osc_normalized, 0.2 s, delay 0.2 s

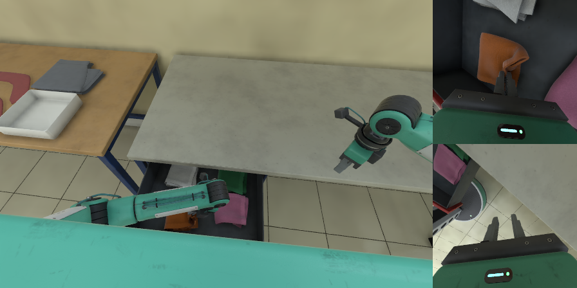R 446 -341 964, 0 0 -100, 75 -66 0, 29. L 345 127 680, -8 48 -87, 12 -86 -49, 4. Base. Head 6 54. Camera 126 6 1470, 58 6 -81, 10 -100 0

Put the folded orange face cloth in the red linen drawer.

[0.000, 0.000, 0.000, 0.000, 0.000, 0.000, 0.48, -0.006, -0.004, -0.025, 0.056, 0.002, -0.004, 0.65, 0.000, 0.000, 0.000, 0.000, 0.000]
